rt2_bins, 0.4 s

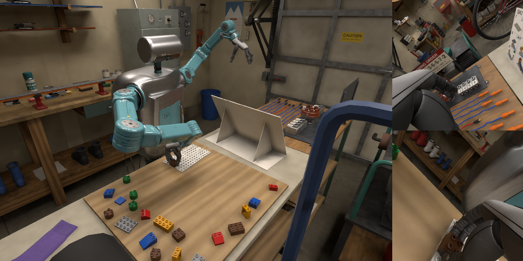R 278 -193 38, 0 2 -100, -98 21 1, 25, tips 15 26 124, 23 66 125, 6 66 123. L 346 479 407, 0 0 -100, -100 0 0, 96, tips 15 12 123, 21 -106 124, 4 -106 125. Base. Camera 795 -937 657, -42 79 -45, 88 48 1

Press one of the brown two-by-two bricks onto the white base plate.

0 128 128 136 128 128 128 222 125 98 140 130 144 133 128 140 132 128 128 128 128 128 128 0 128 128 128 128 128 128 128 128 128 128 128 128
